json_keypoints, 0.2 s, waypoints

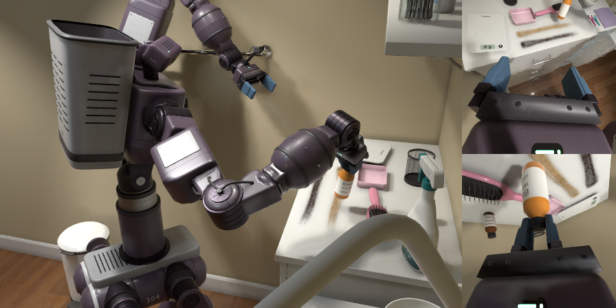R 499 -588 150, 47 26 -84, -20 96 19, 23. L 481 -133 249, 26 -83 -49, -95 -30 1, 94. Camera -306 -1458 741, 40 81 -43, 89 -46 -3
{"right": {"points": [441.7, -619.1, 251.2, 502.9, -608.7, 146.2, 494.4, -566.9, 154.4]}, "left": {"points": [450.0, -33.0, 307.7, 426.8, -150.3, 249.8, 535.5, -115.8, 248.7]}}

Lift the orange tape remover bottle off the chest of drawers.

{"right": {"points": [464.1, -575.2, 247.7, 520.7, -538.9, 147.8, 514.1, -520.7, 152.7]}, "left": {"points": [450.1, -33.3, 308.7, 426.9, -150.6, 250.8, 535.5, -116.1, 249.7]}}
